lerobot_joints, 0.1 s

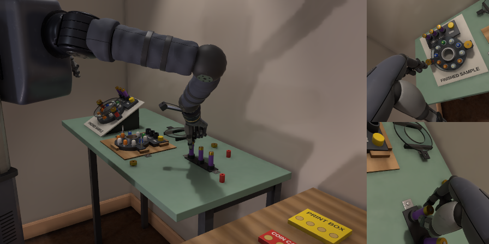R joints 68 65 -105 103 36 -31 56, 514 -303 57, 0 0 -100, 97 26 0, 4, tips 15 33 124, 16 60 125, 7 44 71, -10 40 63, -21 39 56. L joints 40 81 -39 129 63 -65 38, 461 315 273, 1 0 -100, -99 17 -1, 96, tips 15 12 123, 21 -106 124, 4 -106 125, -13 -107 122, -28 -104 102. Torso joints 781. Base. Camera -576 -920 526, 82 49 -29, 52 -86 1
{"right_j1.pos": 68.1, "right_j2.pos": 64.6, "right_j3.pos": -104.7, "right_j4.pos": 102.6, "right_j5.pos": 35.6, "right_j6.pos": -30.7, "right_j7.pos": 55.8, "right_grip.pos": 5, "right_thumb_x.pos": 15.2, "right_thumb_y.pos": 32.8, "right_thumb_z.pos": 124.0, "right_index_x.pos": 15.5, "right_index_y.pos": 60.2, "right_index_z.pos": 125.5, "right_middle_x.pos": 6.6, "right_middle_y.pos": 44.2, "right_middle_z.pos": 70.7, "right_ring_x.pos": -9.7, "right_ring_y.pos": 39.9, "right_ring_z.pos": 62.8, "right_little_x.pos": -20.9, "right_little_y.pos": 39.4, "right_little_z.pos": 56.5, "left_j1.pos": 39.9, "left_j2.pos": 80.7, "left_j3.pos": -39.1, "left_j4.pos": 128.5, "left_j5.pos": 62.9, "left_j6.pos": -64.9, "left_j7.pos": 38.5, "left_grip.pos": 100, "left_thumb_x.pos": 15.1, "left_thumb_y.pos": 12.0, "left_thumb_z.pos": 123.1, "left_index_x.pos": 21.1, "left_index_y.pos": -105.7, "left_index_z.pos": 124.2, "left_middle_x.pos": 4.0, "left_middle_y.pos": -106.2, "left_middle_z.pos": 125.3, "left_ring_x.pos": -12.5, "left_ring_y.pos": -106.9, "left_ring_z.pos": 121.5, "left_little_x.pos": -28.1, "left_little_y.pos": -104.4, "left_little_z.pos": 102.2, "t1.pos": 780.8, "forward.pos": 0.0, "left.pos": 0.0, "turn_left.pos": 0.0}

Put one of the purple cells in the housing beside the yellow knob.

{"right_j1.pos": 72.9, "right_j2.pos": 65.9, "right_j3.pos": -106.2, "right_j4.pos": 105.9, "right_j5.pos": 39.3, "right_j6.pos": -33.4, "right_j7.pos": 54.0, "right_grip.pos": 0, "right_thumb_x.pos": 16.1, "right_thumb_y.pos": 46.5, "right_thumb_z.pos": 119.5, "right_index_x.pos": 17.5, "right_index_y.pos": 47.0, "right_index_z.pos": 121.3, "right_middle_x.pos": 6.6, "right_middle_y.pos": 44.2, "right_middle_z.pos": 67.7, "right_ring_x.pos": -9.8, "right_ring_y.pos": 39.9, "right_ring_z.pos": 60.5, "right_little_x.pos": -20.5, "right_little_y.pos": 40.2, "right_little_z.pos": 55.0, "left_j1.pos": 39.8, "left_j2.pos": 80.8, "left_j3.pos": -39.1, "left_j4.pos": 128.5, "left_j5.pos": 62.9, "left_j6.pos": -64.8, "left_j7.pos": 38.4, "left_grip.pos": 100, "left_thumb_x.pos": 15.1, "left_thumb_y.pos": 12.0, "left_thumb_z.pos": 123.1, "left_index_x.pos": 21.1, "left_index_y.pos": -105.7, "left_index_z.pos": 124.2, "left_middle_x.pos": 4.0, "left_middle_y.pos": -106.2, "left_middle_z.pos": 125.3, "left_ring_x.pos": -12.5, "left_ring_y.pos": -106.9, "left_ring_z.pos": 121.5, "left_little_x.pos": -28.1, "left_little_y.pos": -104.4, "left_little_z.pos": 102.2, "t1.pos": 781.2, "forward.pos": 0.0, "left.pos": 0.0, "turn_left.pos": 0.0}
